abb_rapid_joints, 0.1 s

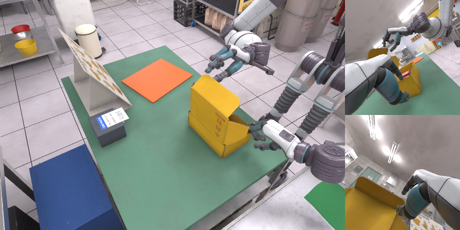R joints 28 35 -47 131 -55 -61 74, 620 -82 263, 90 -1 -43, 43 -2 90, 23, tips 21 28 153, 22 88 155, 9 54 93. L joints 35 53 -42 105 123 -42 -77, 561 119 79, 13 -57 -81, -18 79 -59, 27, tips 21 -24 153, 22 -88 155, 8 -54 93. Torso joints 542. Base. Camera 1068 398 731, -35 -60 -72, -86 52 -1
T_ROB_R: MoveAbsJ [27.7,35.1,-47.2,131.3,-55.1,-61.2,73.7], vmax, fine, tool0;
T_ROB_R: g_MoveTo 23.1;
T_ROB_R: Set_thumb [21.3,27.8,153.0];
T_ROB_R: Set_index [22.2,88.4,154.6];
T_ROB_R: Set_middle [8.6,54.2,92.5];
T_ROB_L: MoveAbsJ [34.8,53.5,-42.2,105.3,122.6,-41.8,-76.7], vmax, fine, tool0;
T_ROB_L: g_MoveTo 26.6;
T_ROB_L: Set_thumb [21.5,-24.0,153.3];
T_ROB_L: Set_index [22.3,-87.8,154.6];
T_ROB_L: Set_middle [8.4,-54.2,92.9];
Set_torso [542.2];
Set_base [0.0,0.0,0.0];

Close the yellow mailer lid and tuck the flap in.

T_ROB_R: MoveAbsJ [27.7,41.2,-45.4,136.0,-41.7,-61.6,69.9], vmax, fine, tool0;
T_ROB_R: g_MoveTo 28.6;
T_ROB_R: Set_thumb [21.4,24.6,153.0];
T_ROB_R: Set_index [21.6,92.5,154.5];
T_ROB_R: Set_middle [8.6,54.3,92.4];
T_ROB_L: MoveAbsJ [36.3,57.0,-43.5,109.8,119.3,-38.0,-69.7], vmax, fine, tool0;
T_ROB_L: g_MoveTo 21.3;
T_ROB_L: Set_thumb [21.4,-24.3,153.3];
T_ROB_L: Set_index [23.2,-78.0,153.3];
T_ROB_L: Set_middle [8.1,-54.3,93.3];
Set_base [0.0,0.1,0.0];
